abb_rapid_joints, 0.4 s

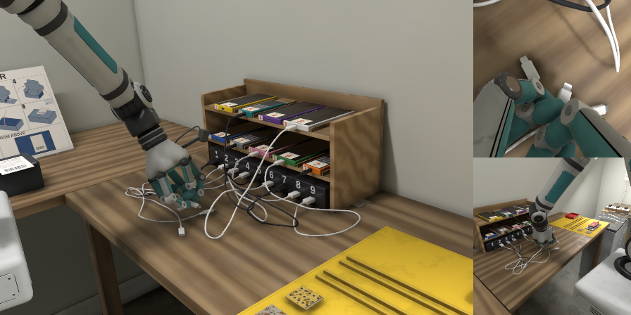R joints -21 13 129 134 -39 48, 503 49 30, 28 -38 -88, -96 -21 -21, 11, tips 0 -8 133, -21 7 90, 11 15 131, 15 1 115, 10 -9 116. Torso joints 549. Base. Camera 165 -793 459, 45 83 -34, 86 -50 -7
MoveAbsJ [-21.0,13.4,128.7,134.3,-39.4,48.2], vmax, fine, tool0;
g_MoveTo 11.4;
Set_thumb [0.0,-7.6,132.6];
Set_index [-20.9,6.7,90.3];
Set_middle [11.1,15.2,131.2];
Set_ring [14.6,0.7,114.9];
Set_little [9.9,-9.4,116.0];
Set_torso [548.5];
Set_base [0.0,0.0,0.0];

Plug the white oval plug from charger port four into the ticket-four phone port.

MoveAbsJ [-21.2,15.6,125.7,139.7,-46.7,57.7], vmax, fine, tool0;
g_MoveTo 0.5;
Set_thumb [0.0,-2.4,127.9];
Set_index [-19.6,6.0,93.3];
Set_middle [8.9,12.0,128.8];
Set_ring [14.2,-5.9,110.4];
Set_little [12.2,-4.6,111.0];
